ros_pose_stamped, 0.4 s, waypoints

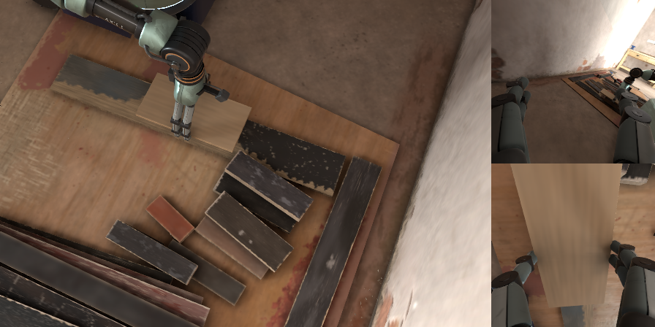R 324 -339 86, 2 -4 -100, 1 -100 4, 107, tips 0 -62 147, 12 62 148, -12 62 148. L 408 271 277, 59 -81 -7, -75 -57 32, 126, tips 0 75 145, 12 -74 147, -12 -74 147. Camera 584 -749 1085, -10 32 -94, 92 39 3
right_pose: {position: {x: 0.3238, y: -0.3387, z: 0.0859}, orientation: {x: 1.000, y: 0.006, z: 0.009, w: 0.020}}
right_gripper: {position: 0.1075}
right_thumb: {thumb_x: 0.0000, thumb_y: -0.0623, thumb_z: 0.1470}
right_index: {index_x: 0.0115, index_y: 0.0622, index_z: 0.1477}
right_middle: {middle_x: -0.0115, middle_y: 0.0623, middle_z: 0.1478}
left_pose: {position: {x: 0.4081, y: 0.2713, z: 0.2769}, orientation: {x: 0.696, y: -0.220, z: 0.549, w: 0.406}}
left_gripper: {position: 0.1261}
left_thumb: {thumb_x: 0.0000, thumb_y: 0.0752, thumb_z: 0.1454}
left_index: {index_x: 0.0115, index_y: -0.0741, index_z: 0.1465}
left_middle: {middle_x: -0.0115, middle_y: -0.0741, middle_z: 0.1465}

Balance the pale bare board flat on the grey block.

right_pose: {position: {x: 0.3238, y: -0.3374, z: 0.0762}, orientation: {x: 1.000, y: 0.005, z: 0.009, w: 0.020}}
right_gripper: {position: 0.0930}
right_thumb: {thumb_x: 0.0000, thumb_y: -0.0400, thumb_z: 0.1489}
right_index: {index_x: 0.0115, index_y: 0.0436, index_z: 0.1497}
right_middle: {middle_x: -0.0115, middle_y: 0.0439, middle_z: 0.1497}
left_pose: {position: {x: 0.4082, y: 0.2713, z: 0.2769}, orientation: {x: 0.697, y: -0.220, z: 0.549, w: 0.406}}
